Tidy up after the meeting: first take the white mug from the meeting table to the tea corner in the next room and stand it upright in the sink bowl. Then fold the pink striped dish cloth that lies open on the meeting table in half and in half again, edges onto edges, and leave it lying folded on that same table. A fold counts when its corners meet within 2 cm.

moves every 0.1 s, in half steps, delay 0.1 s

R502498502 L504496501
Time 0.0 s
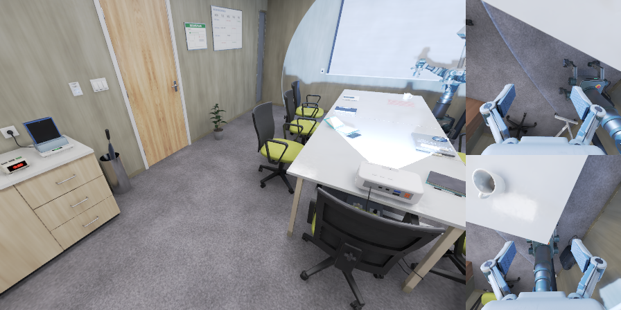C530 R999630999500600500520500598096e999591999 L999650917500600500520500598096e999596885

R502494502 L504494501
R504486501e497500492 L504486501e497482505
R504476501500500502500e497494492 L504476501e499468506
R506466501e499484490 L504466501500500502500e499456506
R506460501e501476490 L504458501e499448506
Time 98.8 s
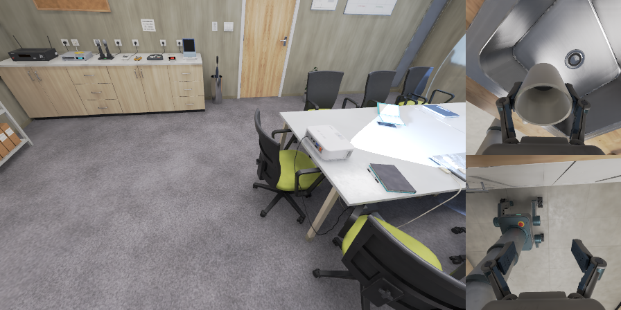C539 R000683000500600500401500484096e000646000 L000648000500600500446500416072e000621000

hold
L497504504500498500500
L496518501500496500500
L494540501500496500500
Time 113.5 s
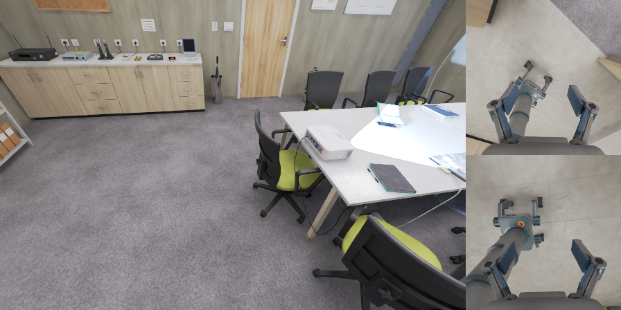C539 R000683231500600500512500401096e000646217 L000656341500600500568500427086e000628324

L431558490500536500493
L427560489500536500500
L427562489500536500494
L427562489500538500500
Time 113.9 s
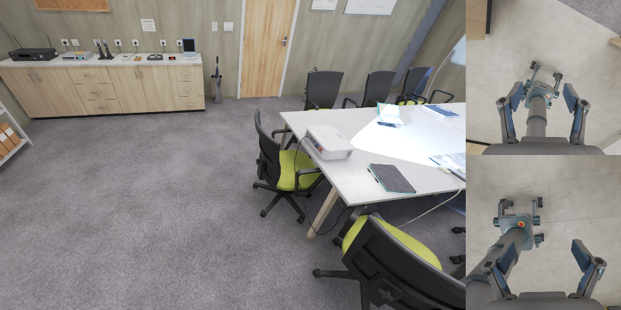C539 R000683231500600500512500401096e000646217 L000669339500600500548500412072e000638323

L429560489500536502494
L435552490498532502500
L447544492498528500500
L461530493500520500500
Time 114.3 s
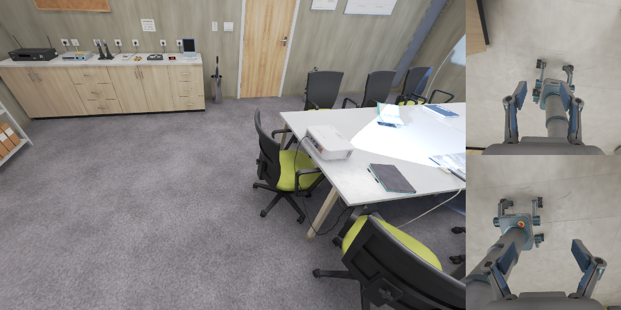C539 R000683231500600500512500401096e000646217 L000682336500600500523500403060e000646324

L474518497500512500500
L488508499500506500500
hold
hold
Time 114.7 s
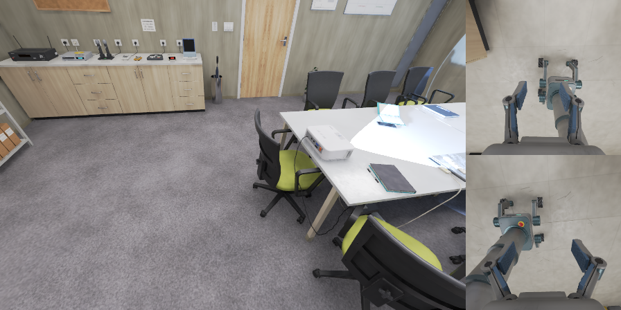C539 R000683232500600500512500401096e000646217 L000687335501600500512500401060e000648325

hold
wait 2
B502500500
B505500500
B509500500
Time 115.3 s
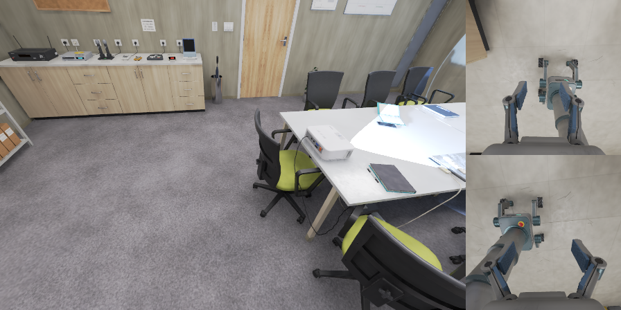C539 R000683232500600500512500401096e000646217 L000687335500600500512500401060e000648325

B512500500
B516500500
B520500501
B524500501
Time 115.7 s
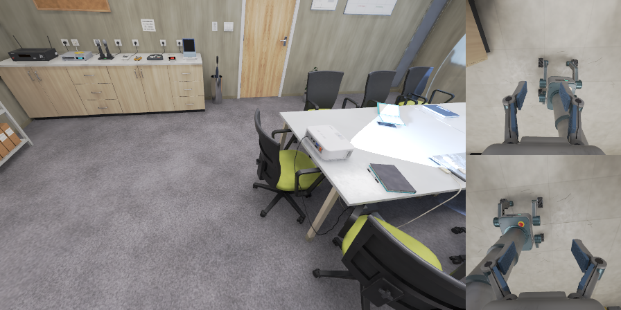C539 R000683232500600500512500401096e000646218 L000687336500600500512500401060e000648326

B527500500
B531500500
B534500500
B537500501
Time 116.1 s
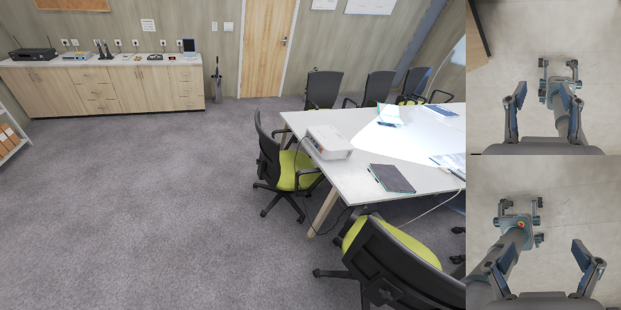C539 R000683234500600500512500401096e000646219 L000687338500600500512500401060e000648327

B540500501
B544500501
B547500500
B550500500
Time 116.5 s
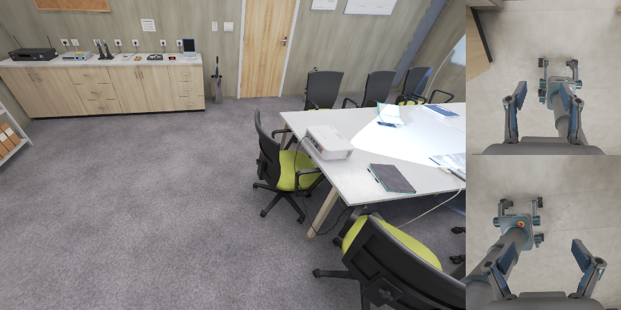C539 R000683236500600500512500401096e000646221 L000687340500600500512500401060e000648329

B552500501
B555500501
B558499501
B560499501
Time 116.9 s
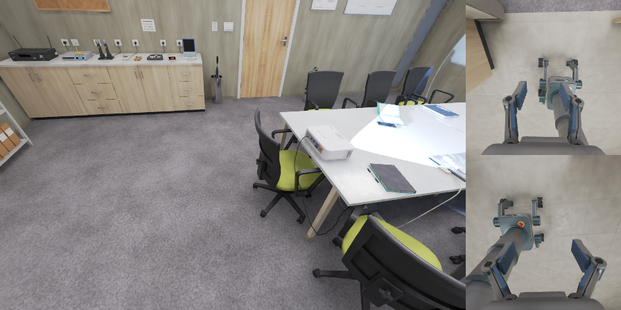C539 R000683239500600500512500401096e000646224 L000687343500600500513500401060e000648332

B562500501
B564500500
B567500501
B568500501
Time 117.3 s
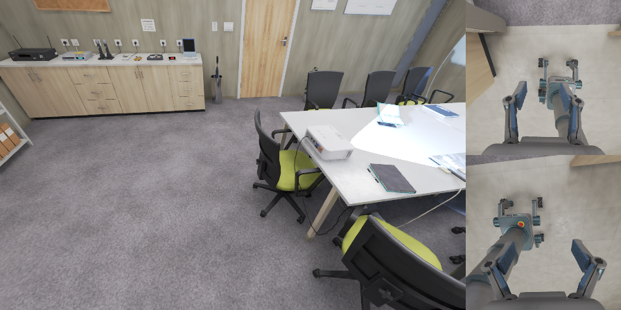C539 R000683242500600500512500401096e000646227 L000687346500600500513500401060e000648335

B570500501
B572500501
B573500501
B574499501
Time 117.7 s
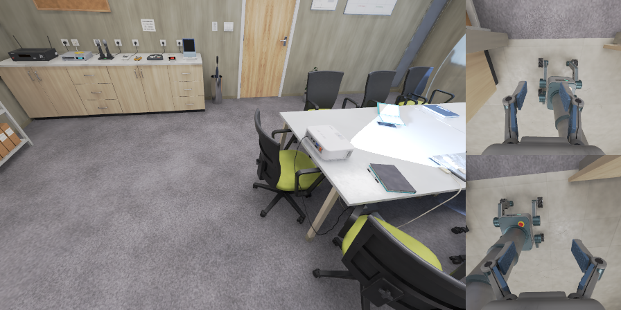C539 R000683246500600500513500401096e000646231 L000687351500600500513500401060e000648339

B575499501
B576500501
B576500501
B577500501
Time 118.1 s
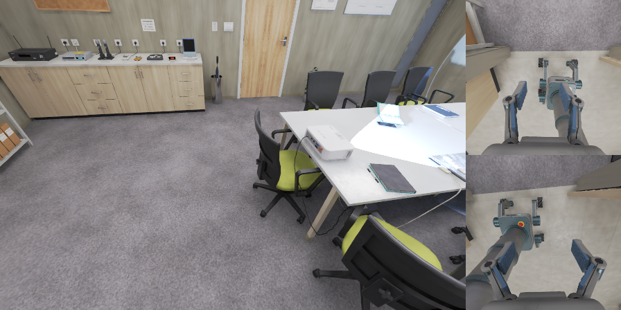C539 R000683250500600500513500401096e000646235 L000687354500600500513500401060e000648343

B577500501
B577500501
B577499501
B578499501
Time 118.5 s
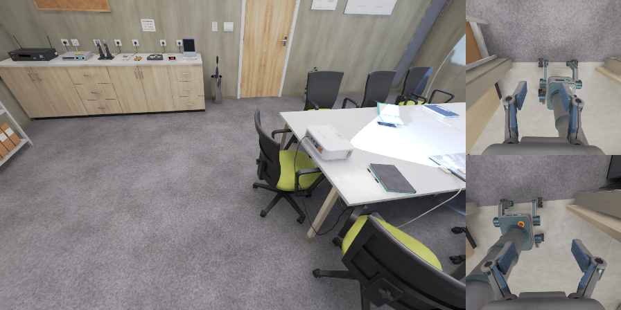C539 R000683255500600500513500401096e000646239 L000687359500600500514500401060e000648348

B577500501
B576500501
B575500501
B574500501
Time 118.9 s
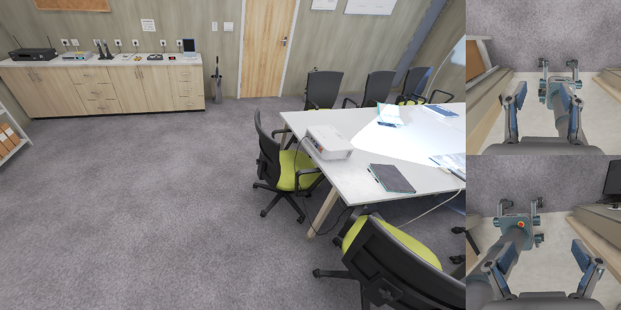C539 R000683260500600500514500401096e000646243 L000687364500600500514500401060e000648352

B573500501
B572499501
B571499501
B569500501
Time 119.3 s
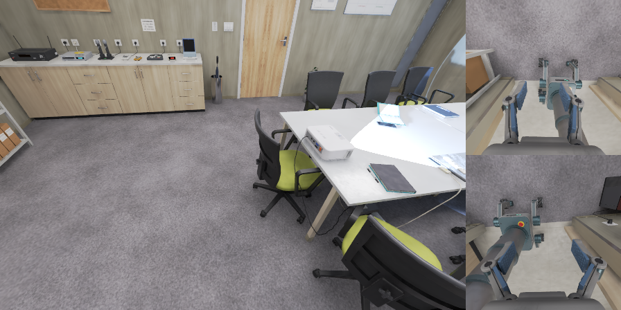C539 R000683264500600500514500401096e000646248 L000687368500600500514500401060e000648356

B567500500
B565500500
B563500501
B561500501
